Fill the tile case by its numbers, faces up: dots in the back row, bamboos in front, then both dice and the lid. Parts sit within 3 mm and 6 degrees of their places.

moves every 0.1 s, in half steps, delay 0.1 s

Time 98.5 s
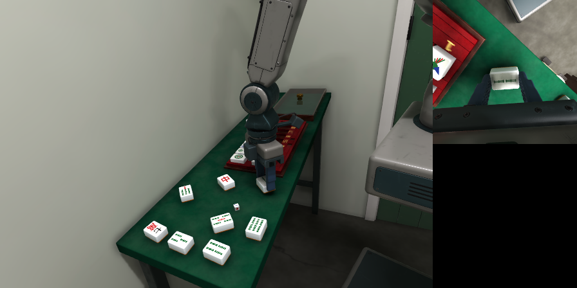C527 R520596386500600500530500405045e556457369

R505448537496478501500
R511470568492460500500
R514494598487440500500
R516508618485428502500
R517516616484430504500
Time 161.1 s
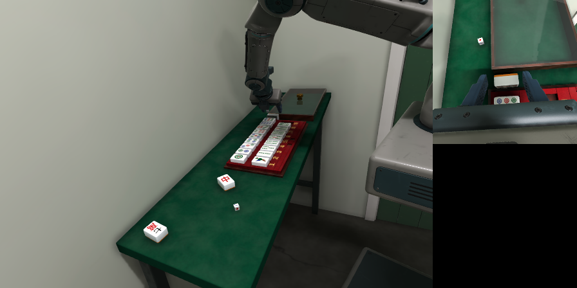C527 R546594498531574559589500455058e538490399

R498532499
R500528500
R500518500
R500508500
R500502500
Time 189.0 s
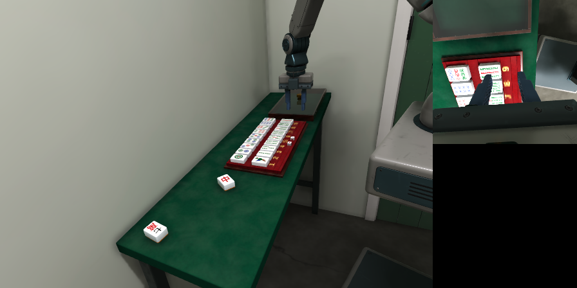C527 R566586485500600500588500453042e584459431

R547500635
R547500635
R547502634
R545502633
R542506622
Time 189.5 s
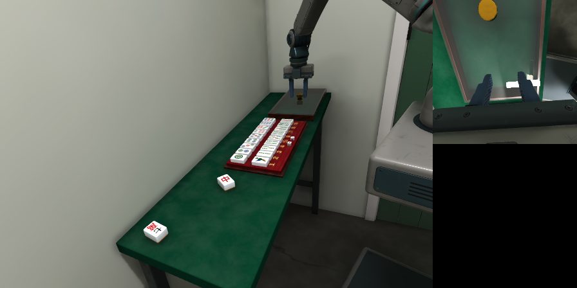C527 R579586520500600499588500453042e591476449

R537508605
R525508575
R514506544
R505502518
hold
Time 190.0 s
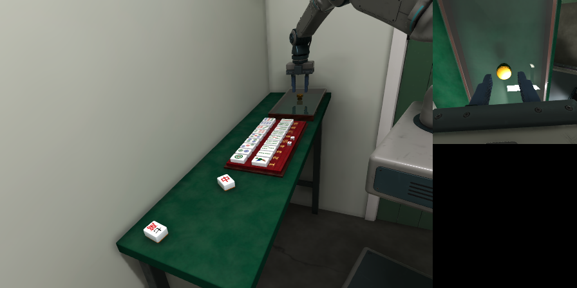C527 R585588537499600499588500453042e596491459

hold
hold
R500508500
R499516502
R499526502
R498530499
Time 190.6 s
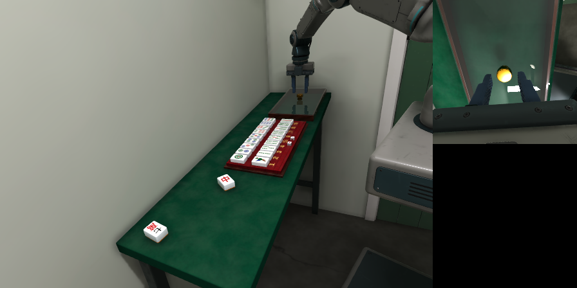C527 R585590538499600500588501453042e596492459

R501522498
R500508500500500500474
hold
hold
hold
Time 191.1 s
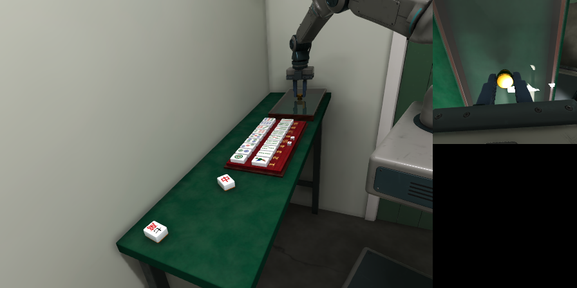C527 R585594537499600500588500453027e596494460

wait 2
R500496500
R500490500
R500480500
R500464500
R499452498
R498442493
R492444485
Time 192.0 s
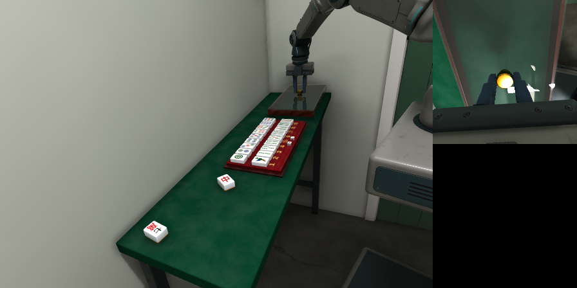C527 R584587537499600500588500453027e596488458

R480456463
R465472437499500498500
R449482413
R440492396
R438496389
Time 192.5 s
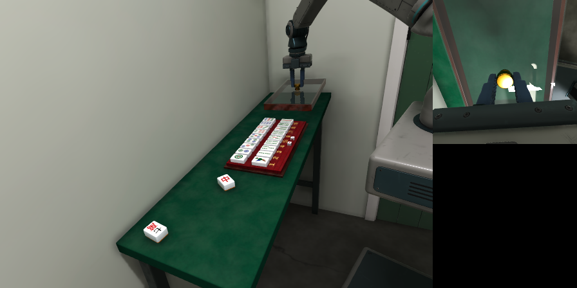C527 R578579525501600500588499453027e591476449

R436496388
R436496388e476452442
R436498386496500499500e476458442
R438498389
R436498388
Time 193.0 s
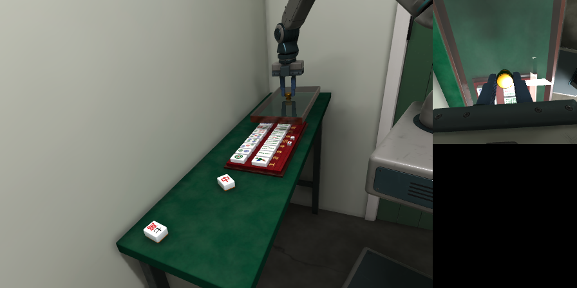C527 R559578493501600499588498453027e581460430

R436498388
R438500389498498499500
R438506389
R438514393
R447518406498500499500
